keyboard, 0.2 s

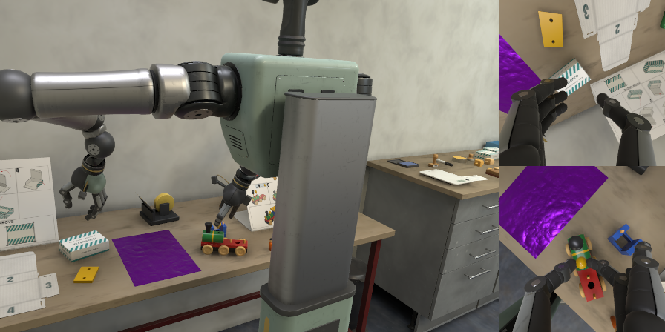R -63 551 1218, -40 91 9, 23 1 97, 13, tips 0 -17 145, 23 86 142, 0 14 146, -23 79 145. L -469 472 1068, -36 90 23, -93 -34 -15, 45, tips 0 32 144, 23 -31 146, 0 -30 146, -23 -30 146. Base. Camera 669, 2 28 96, 100 -7 0

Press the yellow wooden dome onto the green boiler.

R> f1 x13
